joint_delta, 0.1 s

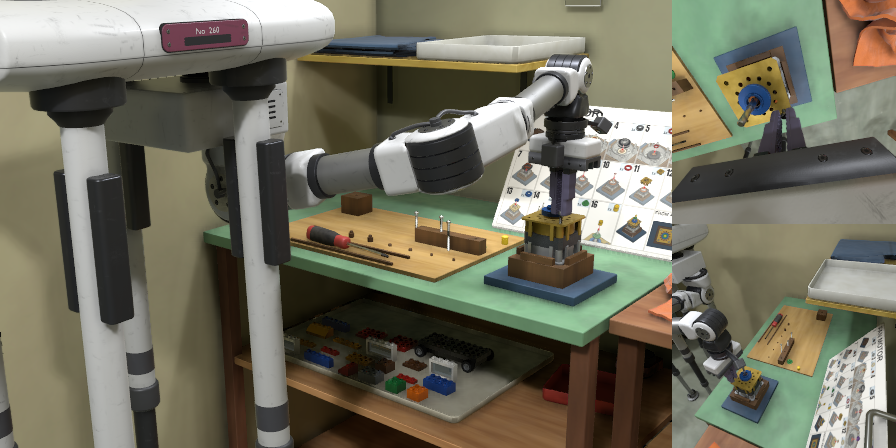R joints 89 102 -78 91 -78 101 -168, 633 -357 934, 0 0 -100, -13 -99 0, 8. Torso joints 520. Base. Camera -696 -983 1309, 73 62 -27, 64 -77 -2

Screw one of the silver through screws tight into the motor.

R501496497504496496498492 B500500500
